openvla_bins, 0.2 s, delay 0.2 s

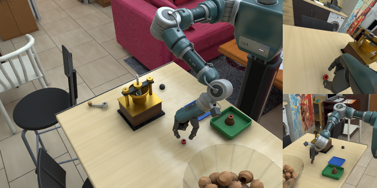R 160 156 934, 2 87 49, -98 -6 16, 17, tips 15 24 124, 15 69 125, 6 44 74, -10 40 66, -21 39 59. Camera 796, -7 -74 -67

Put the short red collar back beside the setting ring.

128 135 135 128 128 128 46 128 128 128 128 128 128 128 128 128 128 128 128 128 128 128
